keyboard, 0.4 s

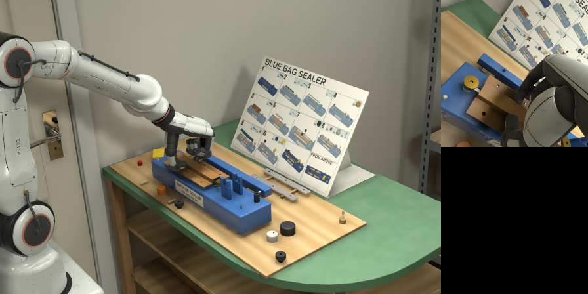R -126 879 1675, 3 100 0, 80 -2 60, 11, tips 24 43 154, 25 86 156, 9 64 89, -14 61 79, -31 60 72. Base. Camera 960, -2 44 90, 100 5 0

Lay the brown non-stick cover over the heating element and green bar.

> f4 x11
